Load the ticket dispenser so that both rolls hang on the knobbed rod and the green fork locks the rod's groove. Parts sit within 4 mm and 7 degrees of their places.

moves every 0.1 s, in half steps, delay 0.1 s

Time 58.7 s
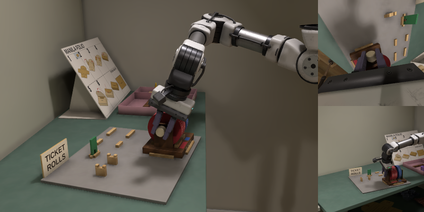C518 R498590462473595516410469530027e546523536

R505502503486500460500e496516501
R502502501486500460500
R502502501486500460500
R504502501486500460500
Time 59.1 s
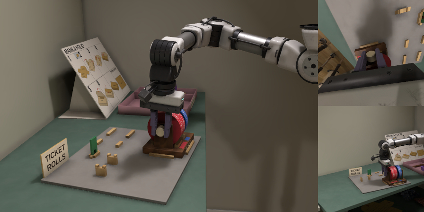C518 R499590462501600507405499532027e544527536

R504500501486500460500
R502500501487500466500
R500502502496500491500
R499502502507500519500
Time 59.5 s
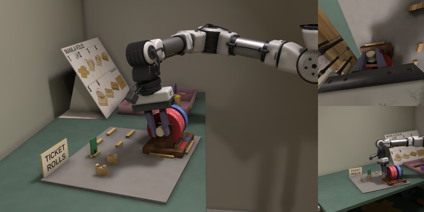C518 R500590462521598500407520532027e542532534

R497502505513498536500
R497502505514498538500
R497502505514500538500
R497502505514500538500e510486508
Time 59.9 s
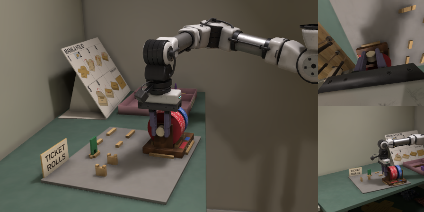C518 R499590462495599509406492532027e545526536

R498500507514500540500
R497500505513500536500
R499500504510500522500
hold
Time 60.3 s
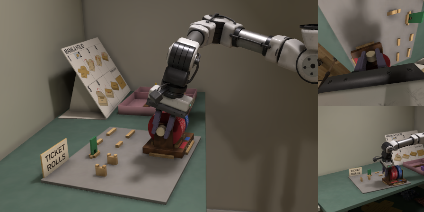C518 R499589463471594516410468530027e547522537

hold
R499502504506500515500
R497500505512500530500
R497500505516500537500
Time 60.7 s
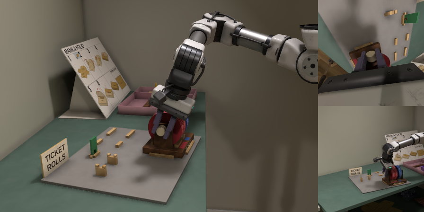C518 R499589463461590520414457528027e547520536

R497500505516500537500e492486484
R499500504516500537500
R499500504514500538500
R500500506514502538500
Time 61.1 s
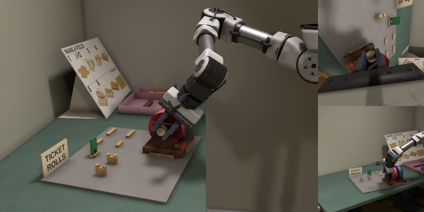C518 R498589463438574527430433523027e545517532

R500502506513502534500
R501504504504502507500
R503504503495502479500
R503506503486500462500
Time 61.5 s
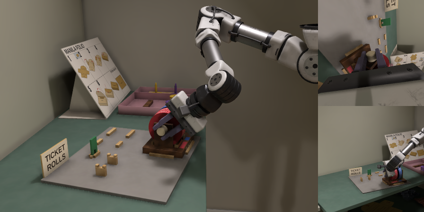C518 R498589464433568530435427521027e544517530

R503506503486500460500
R503506503488500460500
R505504503488500460500
R505504503486500460500
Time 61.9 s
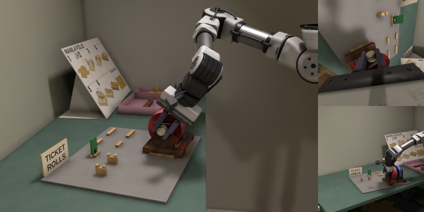C518 R499589464454586522418450527027e547519536

R505504503486500462500
R503502503491500473500
R500502502
hold
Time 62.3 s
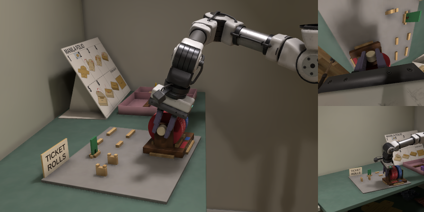C518 R499589464471594517410467530027e548521538

hold
R500502502500500500515
hold
hold
hold
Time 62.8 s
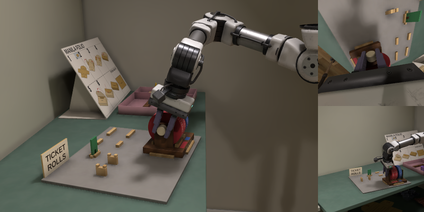C518 R499590464471594517410467530041e548521538

hold
hold
R501494498
R503484497
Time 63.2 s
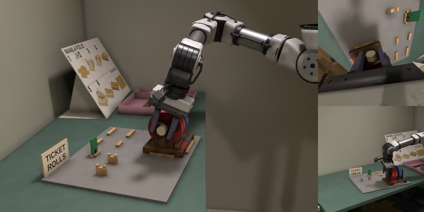C518 R499589464471594517410467530042e548521538

R507472496500502500500
R507462494500504500500
R501458496496512501500
R489462497493520504500
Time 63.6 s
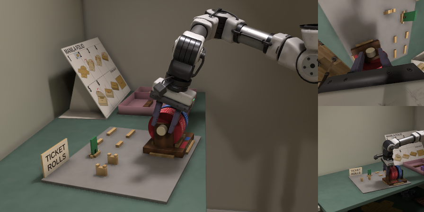C518 R500582463471594517412467533042e549518537

R478470502489528507500
R469476502487534507500
R463482501487536507500
R461488502487536507500
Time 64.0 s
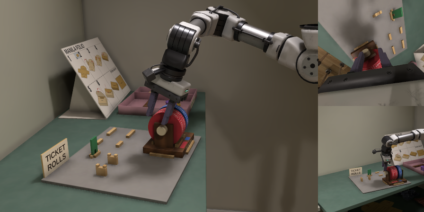C518 R495577463470594516423467555042e548517536

R459494502487536507500
R458498505485536508500
R457502503487534507512
R455504503487534507500
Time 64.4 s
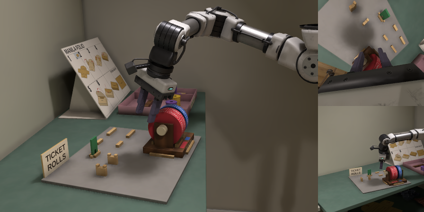C518 R486576464470594515441469575042e547518535

R455506501487536507500
R453506504485536508500
R455508503485536508500
R455508503487536507500
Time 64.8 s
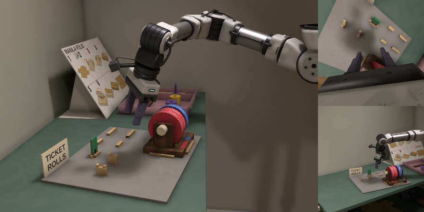C518 R477578464468594513464475590054e544521532

R455508501487534507500
R455510501487534507500
R457512503487536507500
R458512505487536507500e486520487
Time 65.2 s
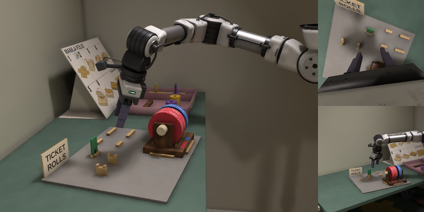C518 R468580465467594513489483598054e541524529

R457512503487536507500e486524487
R457514503487534507500
R457514503487534507500
R459514502487534507500
